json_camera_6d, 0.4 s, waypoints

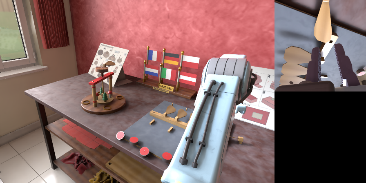R 390 116 735, -7 96 28, -1 28 -96, 23. Base. Camera 500, 3 -91 -41
{"arm": {"position": [0.390, 0.116, 0.735], "rotation": [0.998, 0.068, 0.011, -0.008, 0.284, -0.959], "gripper": 0.023}, "base": [0.000, 0.000, 0.000]}

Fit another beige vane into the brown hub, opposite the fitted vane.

{"arm": {"position": [0.449, 0.163, 0.735], "rotation": [0.953, 0.142, -0.267, -0.294, 0.228, -0.928], "gripper": 0.022}, "base": [0.000, 0.000, 0.000]}
